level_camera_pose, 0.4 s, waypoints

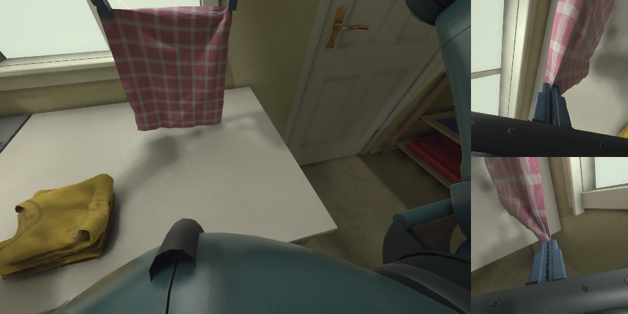R -9 74 541, -13 85 51, -22 -53 82, 1. L -269 75 474, -13 85 51, 21 53 -83, 2. Base. Head -14 48. Camera 1227, 0 75 66, 100 0 0
R498519385487585551478447582001 L433519369487585551521553417002 B500500500 E500500

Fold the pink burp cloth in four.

R500530376488586549478449583000 L435530359488587549521550416000
